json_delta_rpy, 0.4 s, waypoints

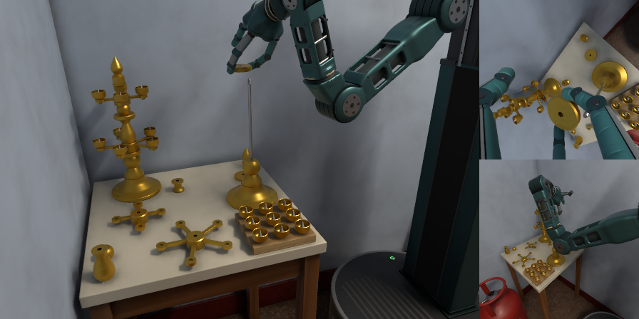R 544 -111 1094, 26 -50 -83, -9 84 -53, 85, tips 0 -78 153, 12 7 155, -53 30 152. Base. Camera 826 812 1252, -24 -88 -41, -96 28 -3

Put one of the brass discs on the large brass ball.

{"arm": {"position": {"x": -12.4, "y": 27.5, "z": -8.9}, "rotation": {"roll": -0.6, "pitch": 0.4, "yaw": 0.0}, "grip": 0.47, "thumb": {"thumb_x": 0.0, "thumb_y": -0.2, "thumb_z": 0.0}, "index": {"index_x": -10.2, "index_y": -5.6, "index_z": -5.0}, "middle": {"middle_x": 15.6, "middle_y": -8.7, "middle_z": -0.1}}, "base": {"forward": 0.1, "left": 0.0, "turn_left": 0.0}}
